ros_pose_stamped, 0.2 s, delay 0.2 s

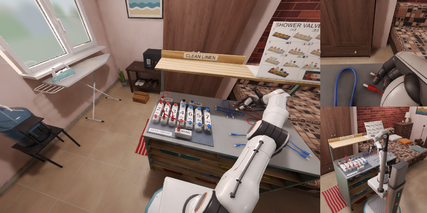R 842 -328 894, 8 46 -89, 91 -39 -13, 44, tips 20 21 174, 21 111 176, 8 62 106, -14 57 94, -30 55 85. Base. Head 14 43. Camera 23 174 1541, 71 17 -69, 23 -97 0
pose: {position: {x: 0.8423, y: -0.3278, z: 0.8936}, orientation: {x: -0.820, y: -0.521, z: -0.158, w: 0.177}}
gripper: {position: 0.0442}
thumb: {thumb_x: 0.0201, thumb_y: 0.0211, thumb_z: 0.1742}
index: {index_x: 0.0214, index_y: 0.1114, index_z: 0.1756}
middle: {middle_x: 0.0084, middle_y: 0.0618, middle_z: 0.1056}
ring: {ring_x: -0.0145, ring_y: 0.0569, ring_z: 0.0943}
little: {little_x: -0.0300, little_y: 0.0552, little_z: 0.0850}
base: {forward: 0.0000, left: 0.0000, turn_left: 0.000}
head: {pan: 0.236, tilt: 0.757}

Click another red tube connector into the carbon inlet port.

pose: {position: {x: 0.8421, y: -0.3282, z: 0.8846}, orientation: {x: -0.820, y: -0.521, z: -0.158, w: 0.177}}
gripper: {position: 0.0446}
thumb: {thumb_x: 0.0205, thumb_y: 0.0212, thumb_z: 0.1743}
index: {index_x: 0.0216, index_y: 0.1106, index_z: 0.1748}
middle: {middle_x: 0.0083, middle_y: 0.0619, middle_z: 0.1056}
ring: {ring_x: -0.0147, ring_y: 0.0570, ring_z: 0.0943}
little: {little_x: -0.0295, little_y: 0.0552, little_z: 0.0853}
